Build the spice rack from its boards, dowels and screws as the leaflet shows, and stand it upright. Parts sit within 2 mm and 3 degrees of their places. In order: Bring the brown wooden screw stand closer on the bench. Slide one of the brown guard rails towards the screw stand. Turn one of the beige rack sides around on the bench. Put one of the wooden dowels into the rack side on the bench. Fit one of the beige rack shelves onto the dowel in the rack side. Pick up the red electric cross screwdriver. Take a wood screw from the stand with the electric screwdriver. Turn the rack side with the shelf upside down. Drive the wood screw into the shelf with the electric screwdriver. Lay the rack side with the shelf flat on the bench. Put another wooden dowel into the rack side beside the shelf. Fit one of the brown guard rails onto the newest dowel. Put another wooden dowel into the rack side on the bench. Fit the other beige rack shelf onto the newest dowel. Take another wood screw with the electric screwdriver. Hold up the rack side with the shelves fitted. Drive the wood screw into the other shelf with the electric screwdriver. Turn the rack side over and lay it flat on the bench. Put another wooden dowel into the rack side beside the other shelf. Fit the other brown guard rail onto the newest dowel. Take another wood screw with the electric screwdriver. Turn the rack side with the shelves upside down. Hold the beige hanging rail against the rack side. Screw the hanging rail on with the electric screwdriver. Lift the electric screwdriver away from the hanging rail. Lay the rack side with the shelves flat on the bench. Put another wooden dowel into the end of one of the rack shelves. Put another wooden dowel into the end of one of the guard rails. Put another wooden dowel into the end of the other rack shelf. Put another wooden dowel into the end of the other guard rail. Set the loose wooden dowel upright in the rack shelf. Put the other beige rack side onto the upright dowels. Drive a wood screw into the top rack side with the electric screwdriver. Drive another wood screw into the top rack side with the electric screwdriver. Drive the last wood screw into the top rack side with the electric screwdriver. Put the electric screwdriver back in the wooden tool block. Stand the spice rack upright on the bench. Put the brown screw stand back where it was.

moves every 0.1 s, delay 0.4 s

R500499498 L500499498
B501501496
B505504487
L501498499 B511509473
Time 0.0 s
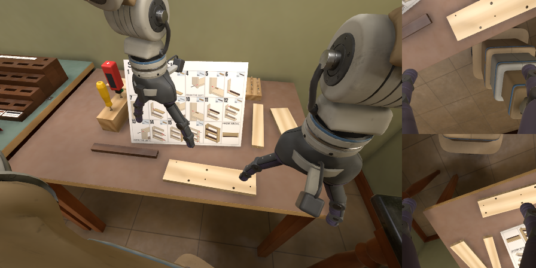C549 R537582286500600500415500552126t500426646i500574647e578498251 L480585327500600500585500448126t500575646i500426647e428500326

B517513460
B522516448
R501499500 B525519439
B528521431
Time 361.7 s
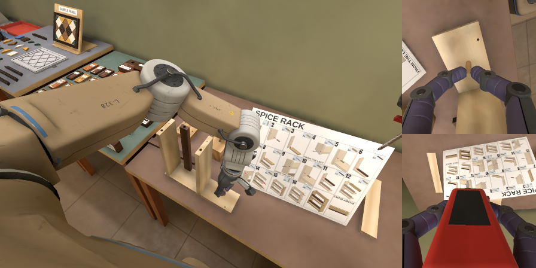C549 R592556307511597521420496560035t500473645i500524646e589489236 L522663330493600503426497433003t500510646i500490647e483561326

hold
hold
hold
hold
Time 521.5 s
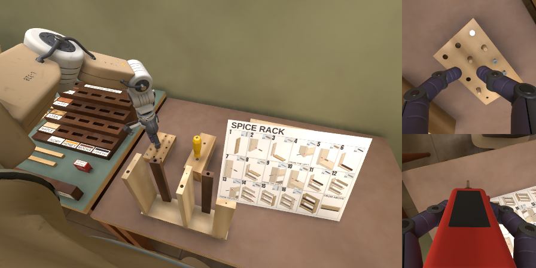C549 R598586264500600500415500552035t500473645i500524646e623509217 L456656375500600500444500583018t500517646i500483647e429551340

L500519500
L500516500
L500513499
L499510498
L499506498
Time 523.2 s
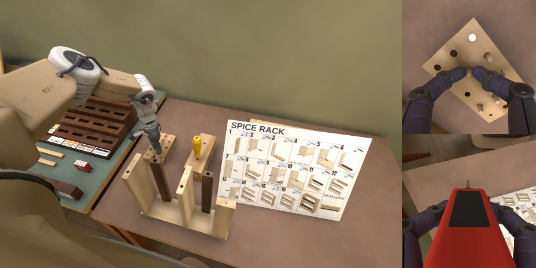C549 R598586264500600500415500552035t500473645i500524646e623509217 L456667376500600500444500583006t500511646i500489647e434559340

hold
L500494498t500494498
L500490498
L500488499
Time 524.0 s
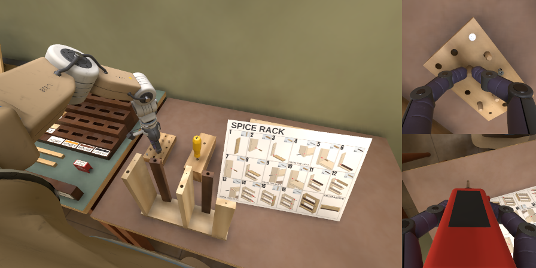C549 R598586264500600500415500552035t500473645i500524646e623509217 L456665376500600500444500583003t500511646i500491646e433557340

L512470490500497500500
L520464484500495500500
L526458480499493500500
L530452477499491500500
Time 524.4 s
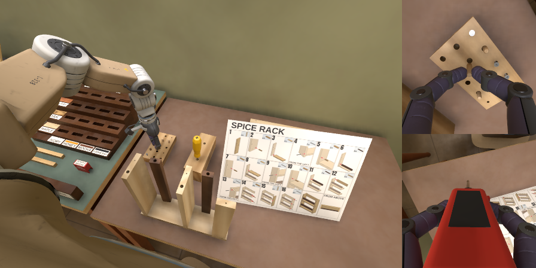C549 R598586264500600500415500552035t500473645i500524646e623509217 L456656375500600500443500582003t500511646i500491646e430551340

L533449476499491500500e509473502
L533448476500491500500e516471501
L533449476499491500500e521464499
L532451476499491500500e524462497
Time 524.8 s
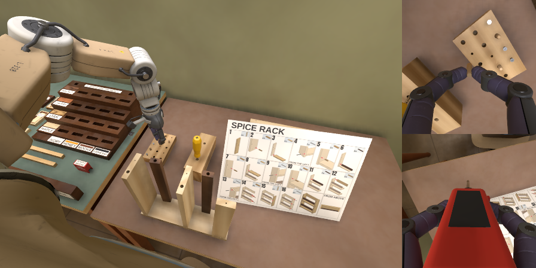C549 R598586264500600500415500552035t500473645i500524646e623509217 L465641369500600500437500577003t500511646i500491646e428542340

L529455478499492501500e525462494
L523464481499493500500e521471494
L515475487499495500500
L507486494
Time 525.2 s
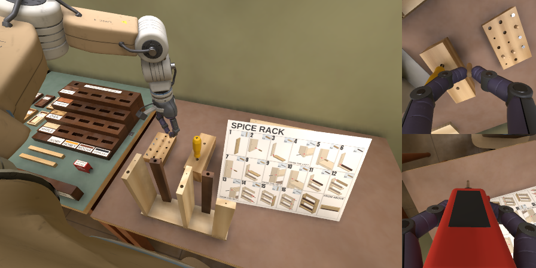C549 R598585264500600500415500552035t500473645i500524646e623509217 L479619359501600501427500568003t500511646i500491646e433528340

L502495497
hold
hold
L499499499
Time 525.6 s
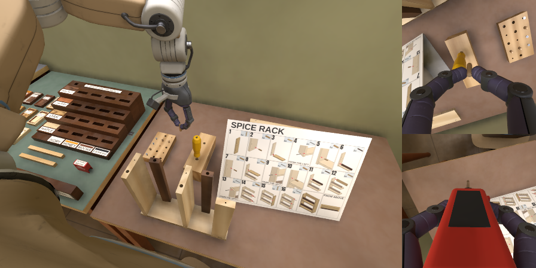C549 R598585264500600500415500552035t500473645i500524646e622509218 L488606353500600500421500562003t500511646i500491646e439519338

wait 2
L498499499
hold
L499499499
hold
Lt500493497i500508497
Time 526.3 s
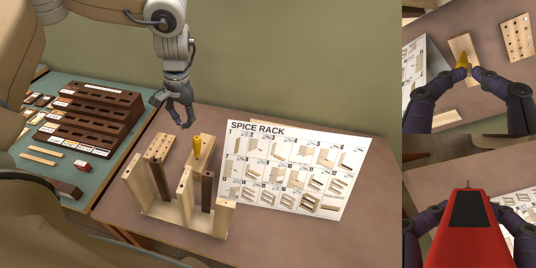C549 R598585264500600500415500552035t500473645i500524646e623509217 L488606353500600500421500562003t500511646i500491646e439519338

L499499499 B499502505
B494507518
B487512536
B482517551
B480520559
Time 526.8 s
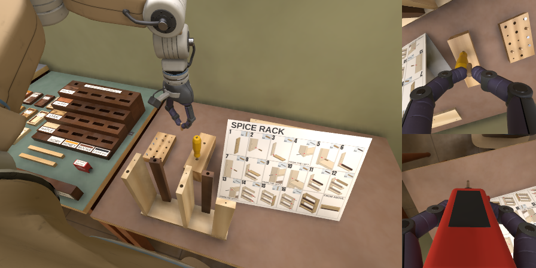C549 R598586264500600500415500552035t500473645i500524646e622509218 L488606353500600500421500562003t500510646i500491646e438519338

B479521560
B481518554
B487513538
B493507521
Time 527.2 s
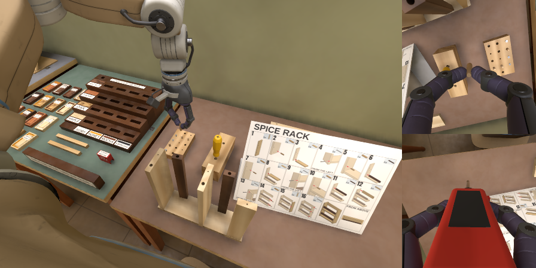C549 R597585264500600500415500552035t500473645i500524646e622509217 L487606353500600500421500562003t500510646i500490646e437519338

hold
hold
hold
hold
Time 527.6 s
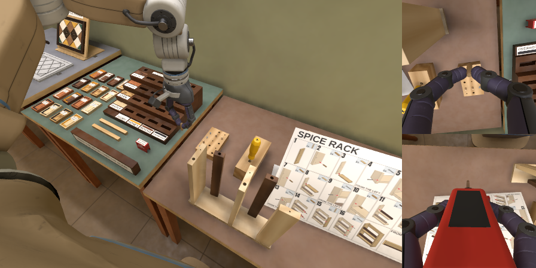C549 R599585264500600500415500552035t500473645i500524646e625509217 L489606353501600500421501562003t500510646i500490646e441519338

R497497498 L500497489500499500500e503494498
L505495477500497500500e506490497
L511492465500496500500e508491497
L514491457500495500500e510492497
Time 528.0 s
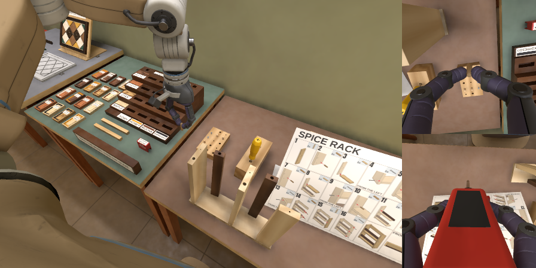C549 R598586264500600500415500552035t500473645i500524646e622509217 L488606353500600500421500562003t500510646i500490646e438519338

L513491454500494500500
L512491456500494500500
L510493466499496500500
L507495477499498499500
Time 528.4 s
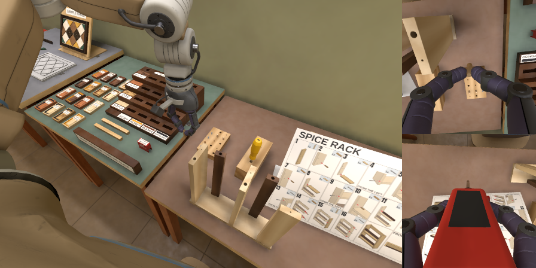C549 R598586264500600500415500552035t500473645i500524646e623509217 L492603340500600500418500557003t500510646i500490646e441515336

L503497488499499499500
L500498495
hold
hold
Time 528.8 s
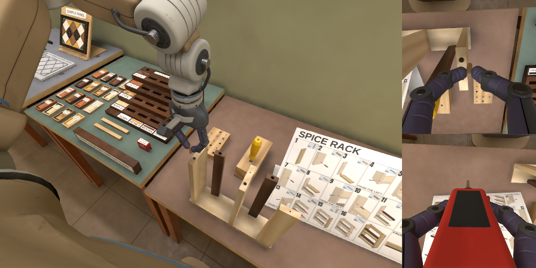C549 R598585264500600500415500552035t500473645i500524646e623509218 L496601326500600501415500552003t500510646i500490646e446512335

L500499500
L501500501
hold
hold
hold
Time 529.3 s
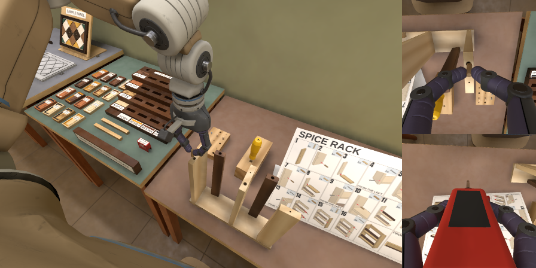C549 R598585264500600500415500552035t500473645i500524646e623509218 L497601325501600500414500552003t500510646i500490646e447512335

hold
hold
hold
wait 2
L499500499
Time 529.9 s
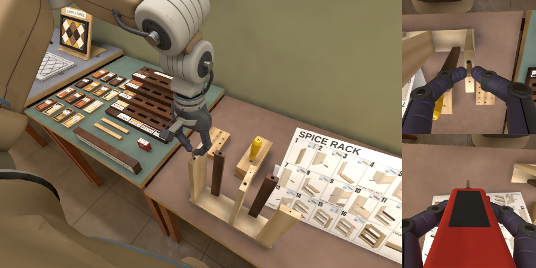C549 R598585264500600500415500552035t500473645i500524646e623509218 L497601325501600500414501552003t500510646i500490646e447512335

L499502499
L499504499
L499505499
L499504499
L499503499
L499503499
L499503499
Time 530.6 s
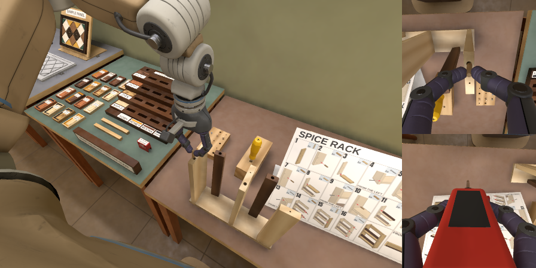C549 R598585264500600500415500552035t500473645i500524646e623509218 L497603325501600500414501552003t500510646i500490646e447514336

L499499499
L499497499
hold
hold
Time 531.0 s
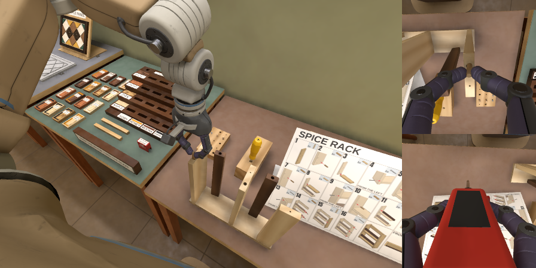C549 R598585264500600500415500552035t500473645i500524646e623509218 L497604325501600500414500552003t500510645i500490646e448515336

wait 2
Lt500495498i500507497
Lt500498499i500503499
Lt500501500i500499500
Lt500503500i500497500
Lt500505500i500495500
Lt500515500i500485500
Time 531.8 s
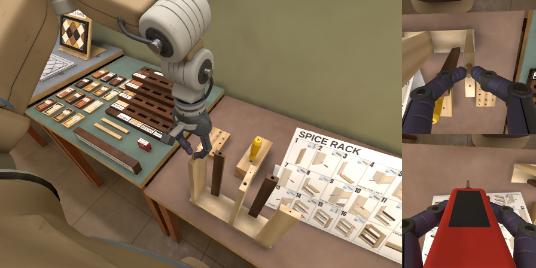C549 R598585264500600500415500552035t500473645i500524646e623509218 L497604325501600500414501552003t500510645i500490646e448514336

Lt500512500i500488500
hold
Lt500502500
hold
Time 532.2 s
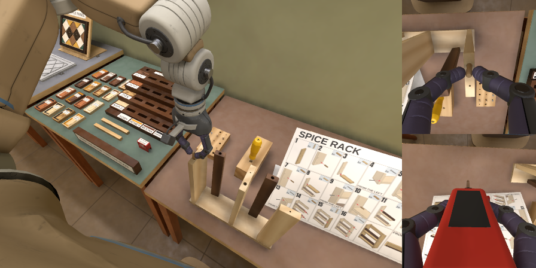C549 R598585264500600500415500552035t500473645i500524646e623509218 L497604325501600500414501552011t500514646i500487646e448514336

hold
hold
L499508499
L499519499
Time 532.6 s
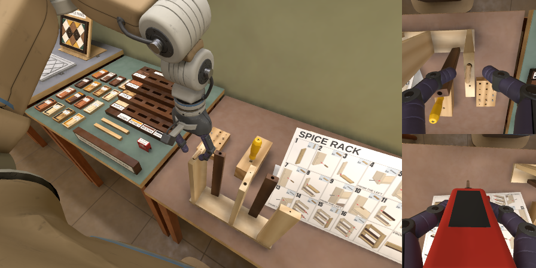C549 R598585264500600500415500552035t500473645i500524646e623509218 L497604325501600500414501552032t500525646i500476647e448514336

L499530499
L500536500501500500500
L499538499
L499535499
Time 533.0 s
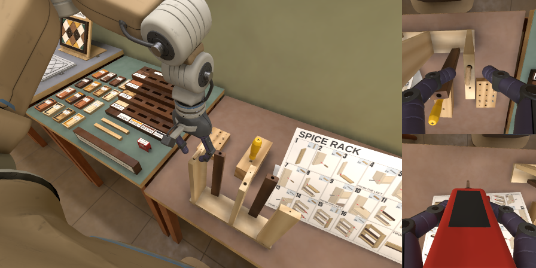C549 R598585264500600500415500552035t500473645i500524646e623509218 L497608325500600500414500552033t500525646i500476647e449517337

L499526499
L499516499
L499510499e504505500
L499507499
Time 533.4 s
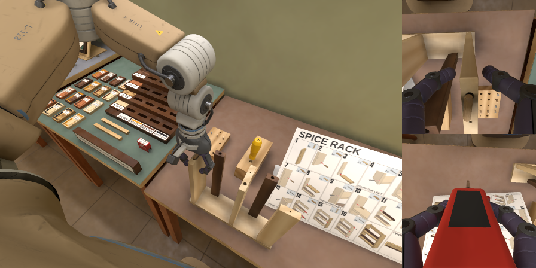C549 R598585264500600500415500552035t500473645i500524646e623509217 L497624325500600500414500552033t500525646i500476647e453528340

L499506499
L499507499
L499507499
L499506499
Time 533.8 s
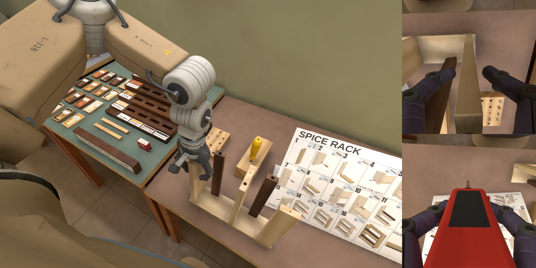C549 R598585264500600500415500552035t500473645i500524646e623509217 L497630325500600501414500552033t500525646i500476647e454531340

L498508499
L498510499
L498510500
hold
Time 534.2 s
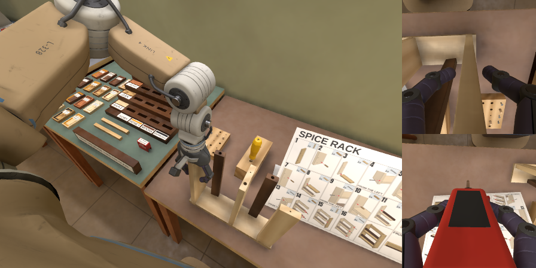C549 R598585264500600500415500552035t500473645i500524646e623509218 L498632325501600501414500552033t500525646i500476647e455533341

hold
L497510499
L497508499t500496500i500505500
L497497499
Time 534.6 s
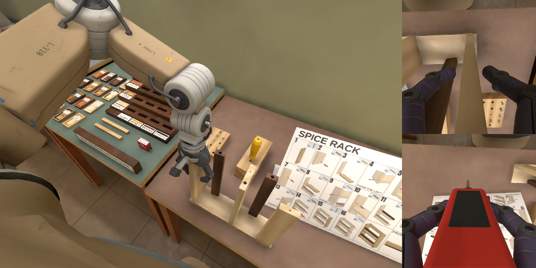C549 R598585265500600500415500552035t500473645i500524646e623509219 L498633326502600502415500552033t500525646i500476647e455534341

L497482499t500496500
L498461499t500496500i500505500
L499445499t500499500i500503499
L498438502499503501500t500495499i500508498e488458490
L498440508499507501500t500499500i500502500
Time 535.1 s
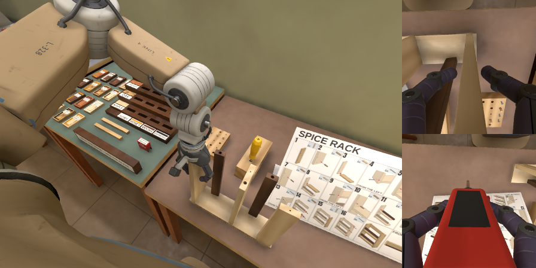C549 R598585264500600500415500552035t500473645i500524646e622509218 L497631326501600501414500552026t500521646i500479647e454532341

L497458523500516500500t500496499i500506498
L496479536500524500500t500495499i500508498
L496493542500528501500t500500501i500498501
L496498543500530501500
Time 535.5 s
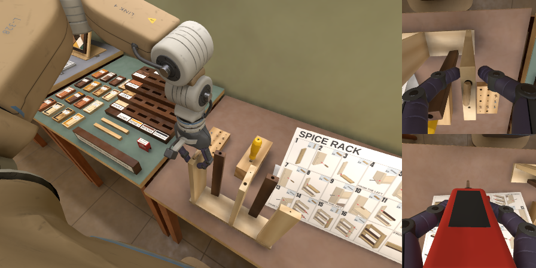C549 R598585264500600500415500552035t500473645i500524646e623509218 L497609327501600501416500554017t500518645i500484646e448516337

L495500543501530500500
L495503541501529500500e508499499
L495515541501529500500t500501500
L496529542501529500500e517522507
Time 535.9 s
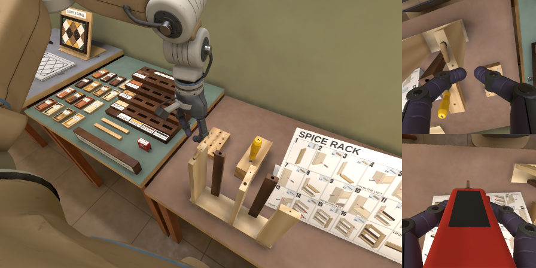C549 R598586264500600500415500552035t500473645i500524646e623509218 L496601342500600500440500580010t500515645i500488645e445514336

L496543539501527500500e517539511
L496551536502525500500e518548511
L496552533502523499500e523548506
L497547529501521499500e527546500
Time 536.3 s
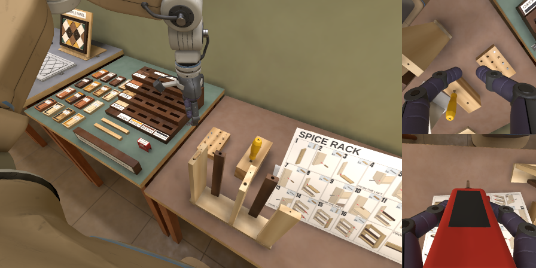C549 R598585264500600500415500552035t500473645i500524646e623509218 L495606360500600499478501598017t500517646i500484647e450518337

L497537521501516500500e527541497
L498526514502511500500
L499512506502506500500
L499503500
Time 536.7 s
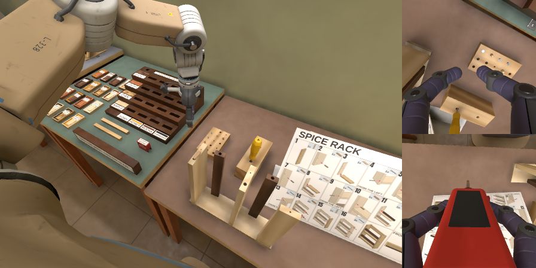C549 R598585264500600500415500552035t500473645i500524646e623509217 L494626375500600498514501599017t500518646i500484647e458537340

hold
L499499498
hold
L499499498
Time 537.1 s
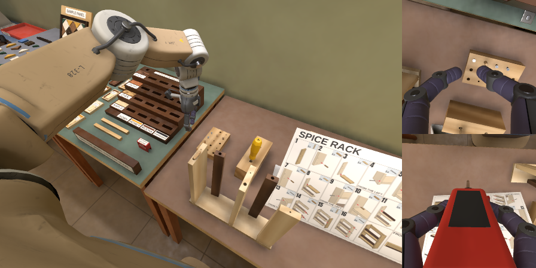C549 R598585264500600500415500552035t500473645i500524646e622509217 L493636381500600499528501596017t500518646i500484647e463544339

R499503499e499505502 L499503498e504509499
R499511499e499513502 L499511497e504518499
R499518499e500520502 L498520497e504526499
R499523499e501524503 L498524498e505529499
R499524499e501525503 L498525498e505529499
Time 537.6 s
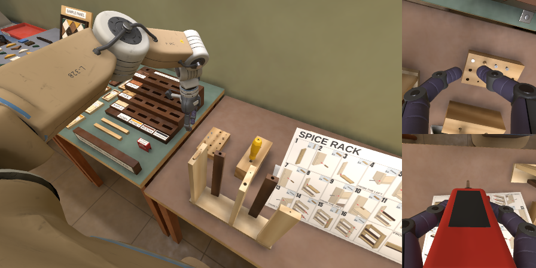C549 R598585264500600500415500552035t500473645i500524646e623510217 L493636381500600500527500596017t500518646i500484647e464545339

R499522498e500524503 L499523498e505528499
R499520498e500522502 L499520498e504526499
R499517499e499521502 L498518497e503524500
R499510499e498515501 L499511498e501518500
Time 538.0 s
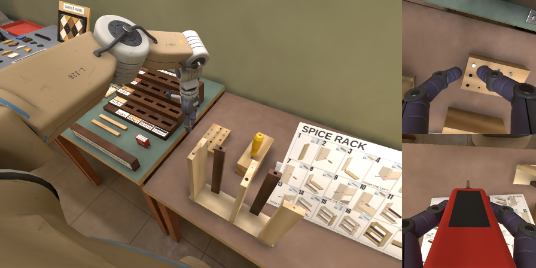C549 R598587264500600500415500552035t500473645i500524646e623511217 L493638381500600500527500596017t500518646i500484647e464548339

Le504509499
R499498499
L499497497
hold
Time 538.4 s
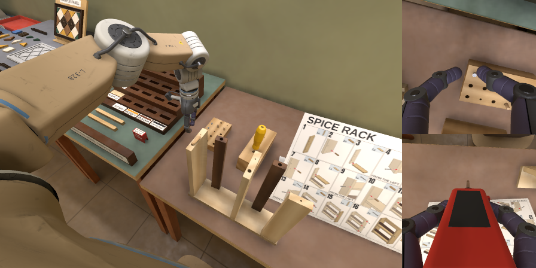C549 R598586263500600500415500552035t500473645i500524646e623510217 L493637380500600500527500596017t500518646i500484647e463547339

hold
B501501497
B503506485
B506513468
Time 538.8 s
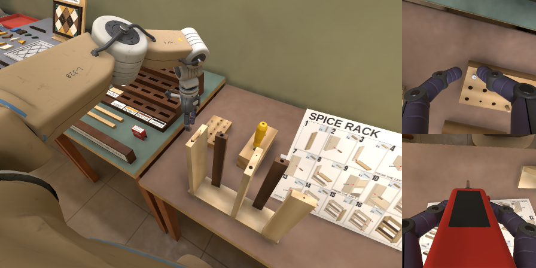C549 R598585263500600500415500552035t500473645i500524646e622509217 L493636381500600500527500596017t500518646i500484647e463546339

B510519451
B512522442
R498498500 B513523440
B511521445
